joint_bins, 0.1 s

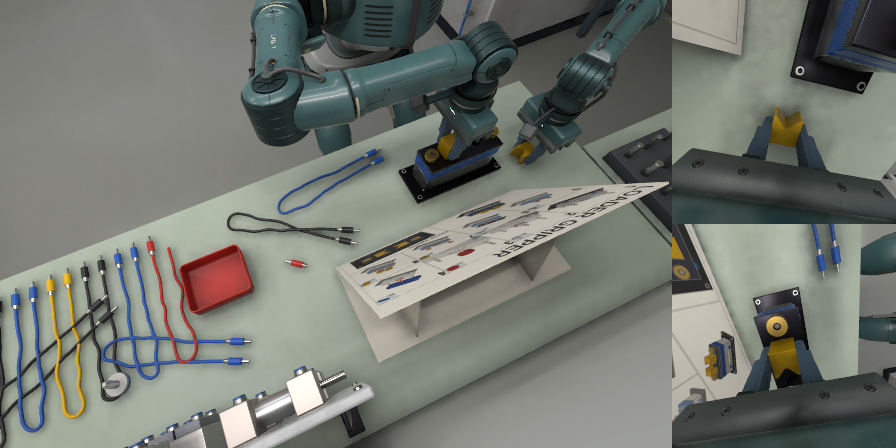R joints 101 23 -87 105 -79 93 -7, 394 -33 112, 1 1 -100, -100 -1 -1, 31. L joints 89 44 -91 110 89 -88 -24, 429 168 19, 0 0 -100, -100 -1 0, 31. Torso joints 246. Base. Camera 693 -380 667, -39 13 -91, 40 92 -4

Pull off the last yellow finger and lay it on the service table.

128 128 128 128 128 128 128 3 128 128 128 128 127 128 128 105 128 128 128 128
